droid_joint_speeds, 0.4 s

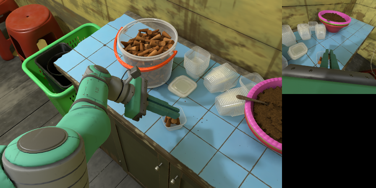R joints -47 86 -119 91 30 -81 -60, 259 735 86, 63 53 -58, 64 -76 0, 6. Camera 537 349 793, -46 42 -79, 73 68 -7

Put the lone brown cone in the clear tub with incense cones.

[-0.03, -0.11, -0.04, -0.11, -0.08, 0.05, 0.03, 0.96]
